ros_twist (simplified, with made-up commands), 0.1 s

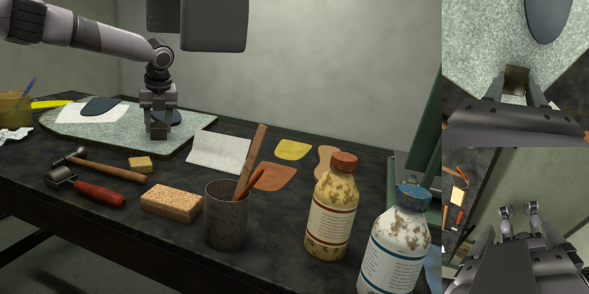R 341 2 352, 0 0 -100, 0 -100 0, 94. L 435 667 50, 3 25 -97, 99 -13 0, 45. Camera 293 -194 357, 33 86 -38, 94 -33 6

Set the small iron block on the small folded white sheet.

right_twist: {linear: {x: 0.000, y: 0.000, z: 0.000}, angular: {x: 0.00, y: 0.00, z: 0.00}}
right_gripper: {position: 0.094}
left_twist: {linear: {x: 0.000, y: -0.005, z: 0.008}, angular: {x: 0.00, y: 0.00, z: 0.00}}
left_gripper: {position: 0.035}
